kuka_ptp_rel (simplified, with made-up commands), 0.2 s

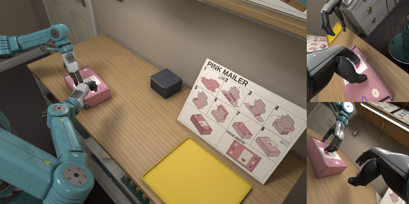R joints 49 61 -78 136 -17 -46 79, 440 -123 965, 50 27 -82, 72 40 57, 55, tips 15 12 124, 21 82 125, 4 81 125. L joints 56 21 -48 88 71 -89 -47, 474 80 916, 2 15 -99, 10 98 15, 50, tips 15 -15 124, 21 -80 126, 4 -81 126. Torso joints 329. Base. Camera 157 -797 1630, 48 51 -71, 73 -69 0

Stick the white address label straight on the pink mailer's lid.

R: PTP_REL {A1 0.01, A2 -0.17, A3 -0.04, A4 -0.02, A5 0.03, A6 -0.14, A7 -0.10}
L: PTP_REL {A1 0.80, A2 1.80, A3 1.98, A4 3.18, A5 0.99, A6 -1.48, A7 3.50}
L: GRIP(65.8)
L: SET_thumb({thumb_x 0.0, thumb_y 1.6, thumb_z 0.0})
L: SET_middle({middle_x 0.0, middle_y 0.4, middle_z 0.0})
